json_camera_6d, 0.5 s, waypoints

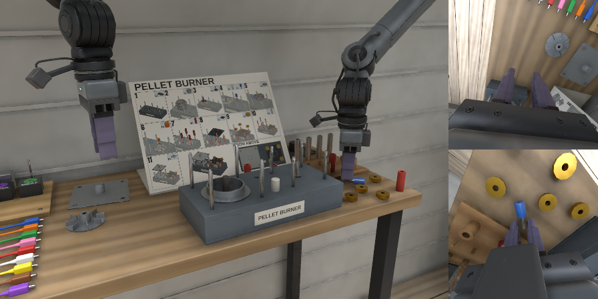R 317 60 891, 3 95 31, -30 30 -90, 18. L -212 -3 617, 3 95 31, -50 -26 82, 32. Base. Camera 373, -3 -95 -31
{"right": {"position": [0.317, 0.060, 0.891], "rotation": [0.953, 0.066, -0.296, -0.302, 0.303, -0.904], "gripper": 0.018}, "left": {"position": [-0.212, -0.003, 0.617], "rotation": [-0.863, 0.181, -0.472, -0.505, -0.256, 0.824], "gripper": 0.032}, "base": [0.000, 0.000, 0.000]}

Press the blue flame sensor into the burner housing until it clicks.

{"right": {"position": [0.317, 0.075, 0.896], "rotation": [0.953, 0.066, -0.295, -0.301, 0.304, -0.904], "gripper": 0.000}, "left": {"position": [-0.212, -0.003, 0.617], "rotation": [-0.863, 0.181, -0.472, -0.505, -0.256, 0.824], "gripper": 0.032}, "base": [0.000, 0.000, 0.000]}
